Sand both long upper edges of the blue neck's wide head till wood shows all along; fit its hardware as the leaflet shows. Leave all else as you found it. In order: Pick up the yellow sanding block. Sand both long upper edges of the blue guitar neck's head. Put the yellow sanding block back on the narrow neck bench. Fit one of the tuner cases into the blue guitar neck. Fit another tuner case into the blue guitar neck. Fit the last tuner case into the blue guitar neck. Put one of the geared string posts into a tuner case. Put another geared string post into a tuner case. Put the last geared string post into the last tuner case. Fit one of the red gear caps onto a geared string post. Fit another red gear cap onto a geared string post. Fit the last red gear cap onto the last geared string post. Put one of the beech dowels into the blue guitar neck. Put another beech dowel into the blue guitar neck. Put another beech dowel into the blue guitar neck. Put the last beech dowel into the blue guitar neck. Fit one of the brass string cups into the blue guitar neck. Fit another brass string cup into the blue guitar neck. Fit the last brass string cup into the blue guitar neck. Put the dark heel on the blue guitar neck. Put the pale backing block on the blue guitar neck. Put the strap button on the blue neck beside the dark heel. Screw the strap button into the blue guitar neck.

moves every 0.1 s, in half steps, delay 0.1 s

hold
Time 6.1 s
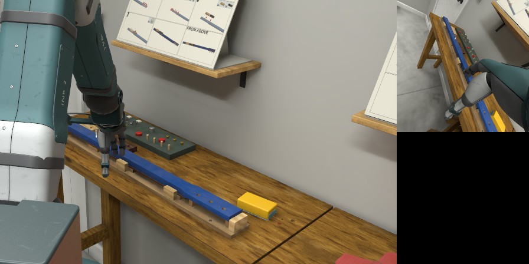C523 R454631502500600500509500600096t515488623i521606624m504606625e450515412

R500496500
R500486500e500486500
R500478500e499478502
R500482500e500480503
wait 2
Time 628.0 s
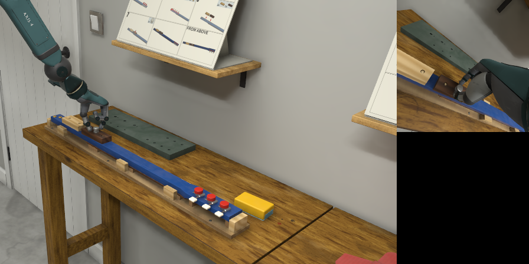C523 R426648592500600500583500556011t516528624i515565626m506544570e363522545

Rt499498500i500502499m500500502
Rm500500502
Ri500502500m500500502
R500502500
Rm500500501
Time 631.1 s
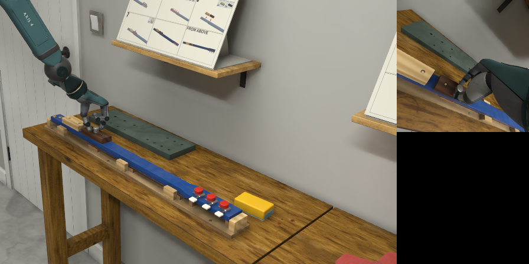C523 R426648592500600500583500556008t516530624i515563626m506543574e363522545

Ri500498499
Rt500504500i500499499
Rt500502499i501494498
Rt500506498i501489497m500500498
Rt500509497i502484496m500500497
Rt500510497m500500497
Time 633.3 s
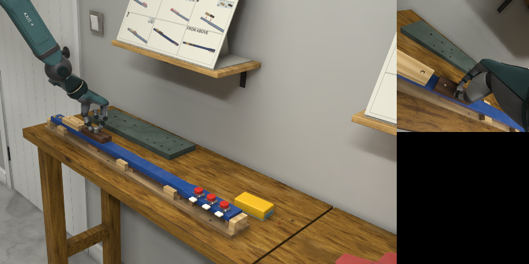C523 R426648592500600500583500556011t515528624i515564626m507544565e364522545

Rt500498500i500504499
Rt500501500
R500490500i500499500m500500506
R500474500
R500454488500502500500t500488500i500512500
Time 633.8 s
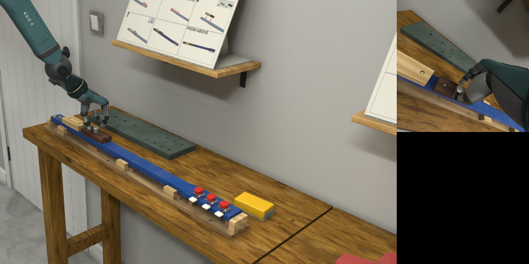C523 R426645592500600500583500556014t515526624i516568625m507543572e362521544

R500438467500506500500t500483500i500516500
R503430445500510500500
R504432429500514500500
R505436424500516500500
R505440425500516500500
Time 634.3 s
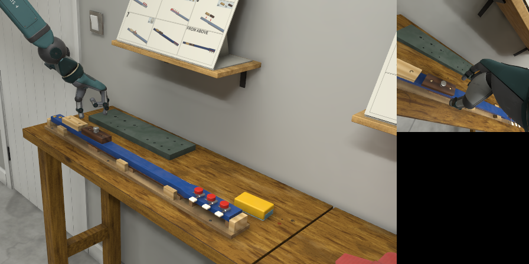C523 R427629579500600501588499548039t515510624i516584625m507544574e351512532

R505452436498512502500
R504466452498508502500
R504480470498506500500
R503490486
hold
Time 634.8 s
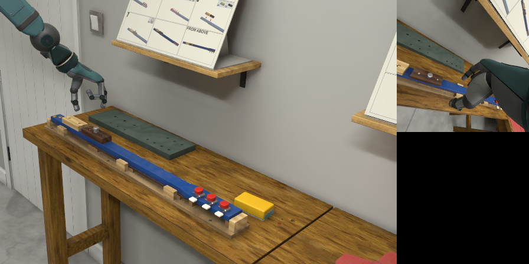C523 R427621569500600500591500542039t515509624i516584625m507544574e344508526

R502500498
hold
hold
R500500500500500500500
hold
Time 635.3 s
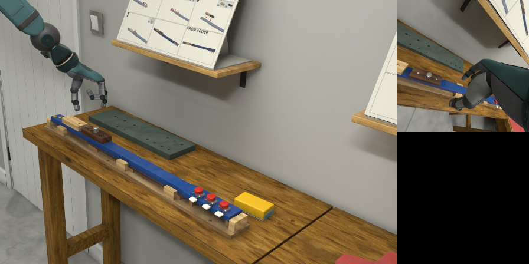C523 R428621569500600500591500542039t515509624i516584625m507544574e345508526

hold
hold
hold
hold
hold
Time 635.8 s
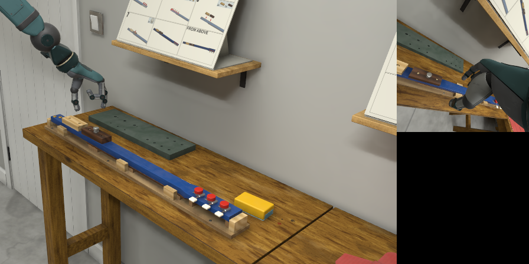C523 R428621569500600500591500542039t515509624i516584625m507544574e345508526

done
